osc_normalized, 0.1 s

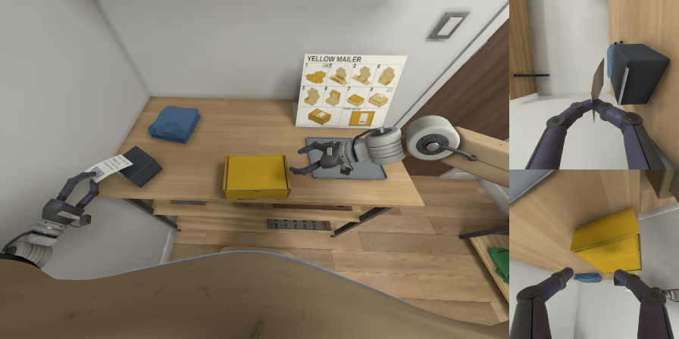R 426 -108 144, 28 66 -69, -92 39 0, 62, tips 0 -40 146, 0 39 147. L 313 542 133, 99 -14 0, 0 0 -100, 0, tips 0 4 145, 0 -7 146. Base. Head 5 57. Camera 86 7 602, 54 4 -84, 8 -100 0

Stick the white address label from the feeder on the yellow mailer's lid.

[0.000, 0.000, 0.000, 0.000, 0.000, 0.000, 0.02, 0.000, 0.000, 0.000, 0.000, 0.000, 0.000, 0.000, 0.000, 0.000, 0.000, 0.000, 0.000, 1.00, 0.000, 0.000, 0.000, 0.000, 0.000, 0.000, 0.000, 0.000, 0.000, 0.000, 0.000]
